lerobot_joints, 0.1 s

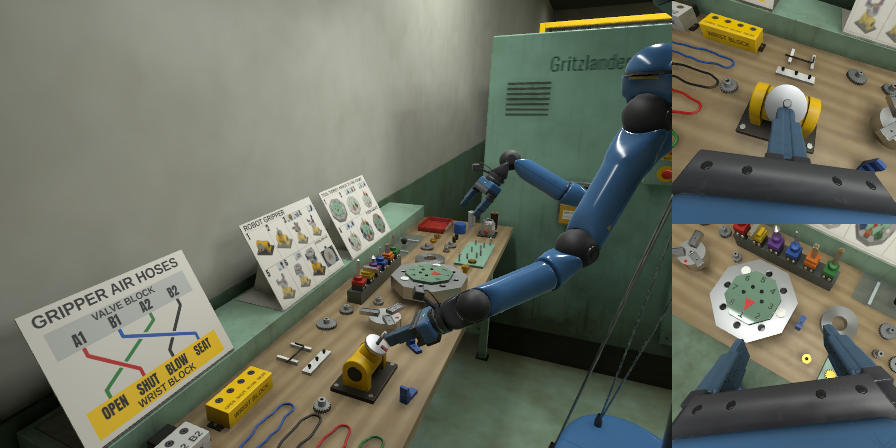R joints -19 26 93 16 -86 145, 633 36 1092, 42 43 -80, 81 -57 12, 94. L joints 68 25 55 53 -46 111, 434 756 937, 76 36 -54, 43 -90 0, 0. Torso joints 793. Base. Camera -185 1546 1542, 68 -67 -29, -70 -71 -3
{"right_j1.pos": -18.8, "right_j2.pos": 26.0, "right_j3.pos": 93.5, "right_j4.pos": 15.8, "right_j5.pos": -85.9, "right_j6.pos": 145.4, "right_grip.pos": 100, "left_j1.pos": 68.1, "left_j2.pos": 25.4, "left_j3.pos": 55.4, "left_j4.pos": 52.9, "left_j5.pos": -45.8, "left_j6.pos": 110.9, "left_grip.pos": 0, "t1.pos": 792.7, "forward.pos": 0.0, "left.pos": 0.0, "turn_left.pos": 0.0}

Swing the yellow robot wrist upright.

{"right_j1.pos": -18.7, "right_j2.pos": 26.1, "right_j3.pos": 93.1, "right_j4.pos": 15.8, "right_j5.pos": -85.8, "right_j6.pos": 145.4, "right_grip.pos": 100, "left_j1.pos": 66.1, "left_j2.pos": 27.9, "left_j3.pos": 53.6, "left_j4.pos": 50.5, "left_j5.pos": -45.1, "left_j6.pos": 114.1, "left_grip.pos": 0, "t1.pos": 792.8, "forward.pos": 0.0, "left.pos": 0.0, "turn_left.pos": 0.0}
